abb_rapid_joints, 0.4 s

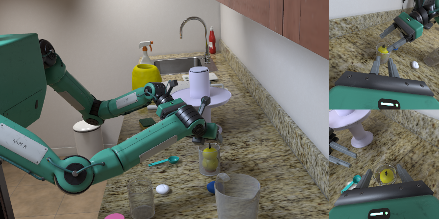R joints 52 -2 -44 63 -116 63 -40, 721 164 130, 18 75 -64, 97 -24 0, 74. L joints 15 35 -12 111 -122 55 -18, 637 235 147, 67 -56 -48, -64 -77 0, 24. Torso joints 779. Base. Camera 853 -1050 687, -21 92 -34, 98 20 -8
T_ROB_R: MoveAbsJ [52.4,-2.1,-44.0,62.6,-116.3,62.6,-39.7], vmax, fine, tool0;
T_ROB_R: g_MoveTo 74.3;
T_ROB_L: MoveAbsJ [14.7,34.9,-11.9,111.3,-122.2,55.2,-17.9], vmax, fine, tool0;
T_ROB_L: g_MoveTo 23.6;
Set_torso [779.4];
Set_base [0.0,0.0,0.0];

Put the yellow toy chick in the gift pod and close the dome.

T_ROB_R: MoveAbsJ [51.3,-2.2,-44.4,60.8,-115.9,60.9,-41.9], vmax, fine, tool0;
T_ROB_R: g_MoveTo 64.3;
Set_base [0.0,-0.2,0.0];
